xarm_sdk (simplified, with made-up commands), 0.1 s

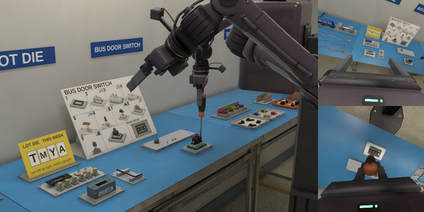R 360 -180 1105, 0 -1 -100, -23 97 -1, 31. L 255 463 1328, 73 -22 -64, -16 -97 16, 110. Base. Camera -199 1287 1510, 44 -86 -26, -89 -46 0
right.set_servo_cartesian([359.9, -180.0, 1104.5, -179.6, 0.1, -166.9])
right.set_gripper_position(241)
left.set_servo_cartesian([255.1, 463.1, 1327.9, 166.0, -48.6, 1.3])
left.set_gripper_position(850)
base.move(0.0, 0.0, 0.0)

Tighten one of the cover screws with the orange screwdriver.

right.set_servo_cartesian([359.9, -180.7, 1103.2, -179.5, 0.0, -166.8])
right.set_gripper_position(168)
left.set_servo_cartesian([255.1, 463.0, 1327.8, 166.1, -48.7, 1.2])
base.move(-0.1, 0.0, 0.0)
